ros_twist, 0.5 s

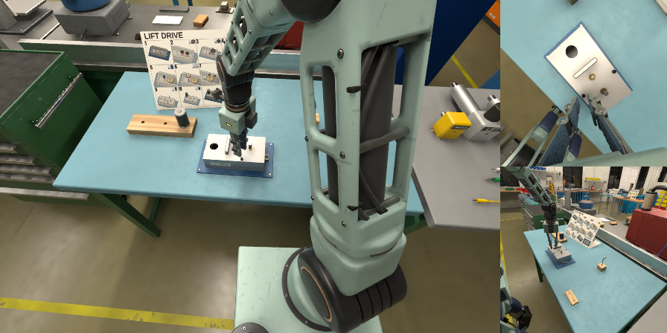R 421 181 131, 1 0 -100, 89 -46 1, 21. Base. Camera -11 136 692, 54 2 -84, 3 -100 0

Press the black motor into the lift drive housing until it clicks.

twist: {linear: {x: 0.056, y: 0.072, z: 0.022}, angular: {x: -0.01, y: -0.14, z: 1.73}}
gripper: {position: 0.035}
cmd_vel: {linear: {x: 0.000, y: 0.000}, angular: {z: 0.000}}
